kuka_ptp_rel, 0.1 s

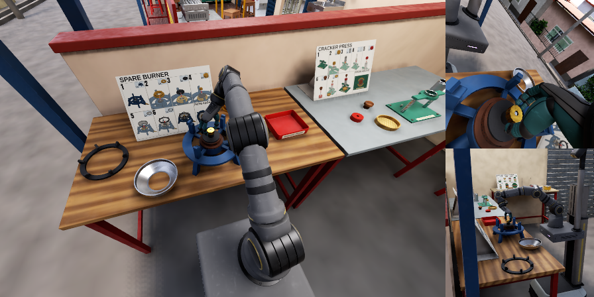R joints -6 44 -20 58 44 101 -125, 517 50 964, 0 0 -100, -40 92 0, 37, tips 12 15 104, 18 64 105, 3 64 105. Torso joints 489. Base. Camera 14 138 1456, 61 -17 -77, -27 -96 0

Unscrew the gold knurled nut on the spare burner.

PTP_REL {A1 -2.23, A2 -4.15, A3 -2.53, A4 7.16, A5 2.42, A6 -6.97, A7 5.64}
GRIP(37.1)
